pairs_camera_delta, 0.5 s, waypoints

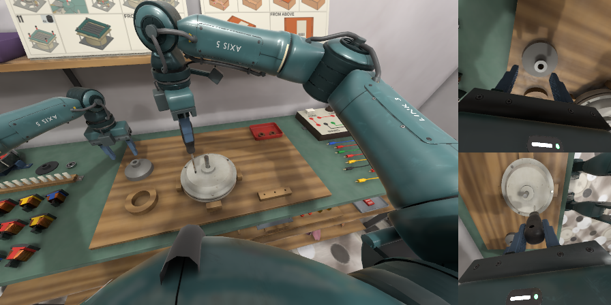R -108 -51 390, 0 71 71, 40 65 -65, 32. L -388 4 563, 0 71 71, 95 -21 22, 64. Base. Camera 517, 0 -71 -70

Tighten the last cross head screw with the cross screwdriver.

R: position x=+30 y=+22 z=-23 rotation rx=-0.1 ry=-46.3 rz=-46.1 grip=-10
